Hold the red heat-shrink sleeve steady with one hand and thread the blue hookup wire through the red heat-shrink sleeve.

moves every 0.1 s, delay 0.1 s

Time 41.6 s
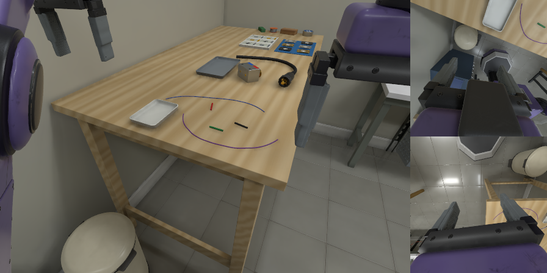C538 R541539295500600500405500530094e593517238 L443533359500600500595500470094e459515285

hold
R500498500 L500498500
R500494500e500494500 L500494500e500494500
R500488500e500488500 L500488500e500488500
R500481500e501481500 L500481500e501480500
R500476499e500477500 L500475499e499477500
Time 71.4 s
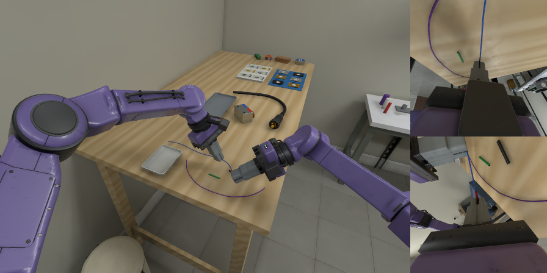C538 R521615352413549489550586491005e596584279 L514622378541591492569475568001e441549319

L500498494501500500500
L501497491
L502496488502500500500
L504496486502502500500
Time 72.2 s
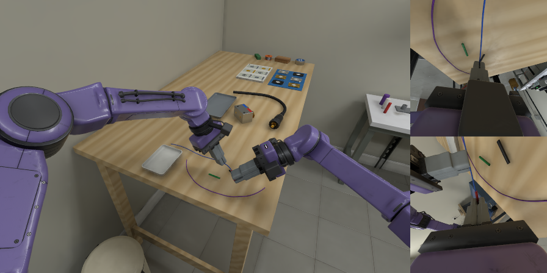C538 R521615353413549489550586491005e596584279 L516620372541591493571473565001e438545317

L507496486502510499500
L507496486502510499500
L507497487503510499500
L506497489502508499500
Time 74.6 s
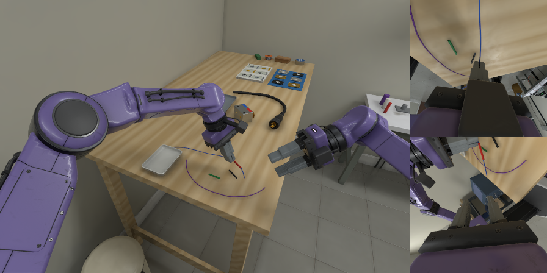C538 R546596346413548489549586490040e609576271 L523621378533594494571479567001e450548318

R511491496 L507513530499484509500
L505518523502487509500
L504522515505490510500
R499500499 L502521508508493512500
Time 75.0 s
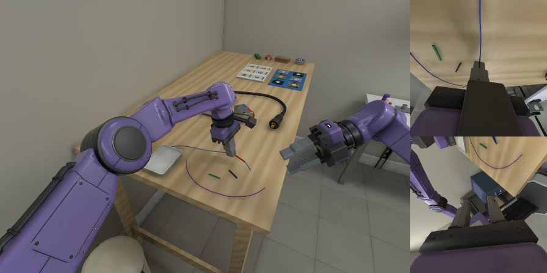C538 R551593345413548489549586490040e611574268 L525626388522597499560487579001e465559319

L501516504509495512500
L500510502507497510500
L500505501505498507500
hold
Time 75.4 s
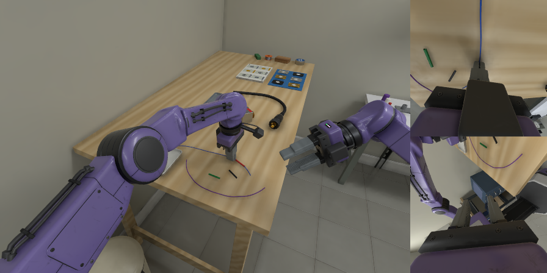C538 R551593345413548489549586490040e611574268 L525631389509599509556488582001e471561318

hold
hold
L500500500500500500515
hold
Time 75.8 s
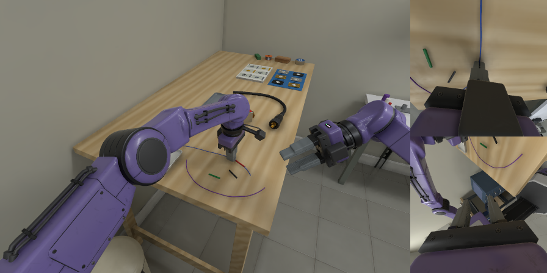C538 R551593345413548488550586490040e611574268 L525632389507599510556488582001e473561317

hold
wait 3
L499497500
L499489499
L498478498500500500524e493487499
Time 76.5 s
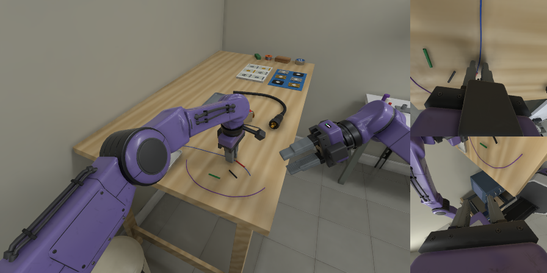C538 R551593344413548488549586490040e611574268 L525631389507599510556488582016e473561317

L497464494e489477497
L495454491
L493451489
L494456489
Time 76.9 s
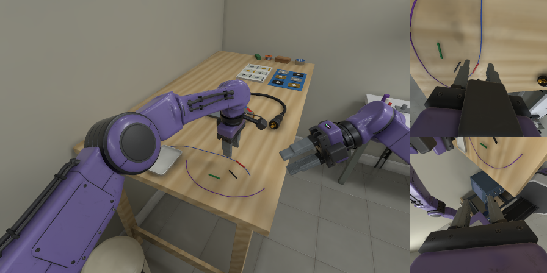C538 R551594344413548488549586490040e611574268 L524618387507599511556487582040e470554316

L495470492
L498485495
L499496498
hold
